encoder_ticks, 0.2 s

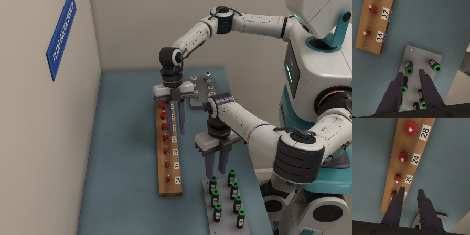R joints 91 15 -93 76 -73 73 -49, 494 38 103, -10 34 -93, -96 -29 -1, 28. L joints 123 53 -124 126 -77 74 9, 361 224 114, 0 0 -100, -83 -56 1, 35. Torso joints 387. Base. Camera 416 1013 991, 6 -76 -65, -100 -8 0
3084,2219,991,2907,1219,2881,1488,28,3451,2653,635,3480,1168,2887,2152,35,387,0,0,2048

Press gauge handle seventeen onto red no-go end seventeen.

3080,2301,1011,2959,1247,2938,1357,28,3443,2648,634,3476,1160,2879,2154,35,387,0,0,2048
